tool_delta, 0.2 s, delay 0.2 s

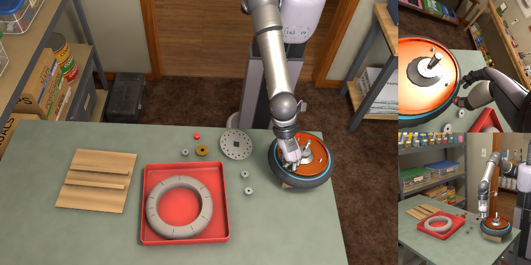R 258 846 502, -7 98 17, 43 18 -89, 29, tips 13 19 104, 20 61 105, 5 60 105, -8 33 55. Base. Camera 984, 0 81 58, 100 0 0

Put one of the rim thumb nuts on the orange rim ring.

R401407542492498489501t500500500i500500500m500500500r500500500 B500500500
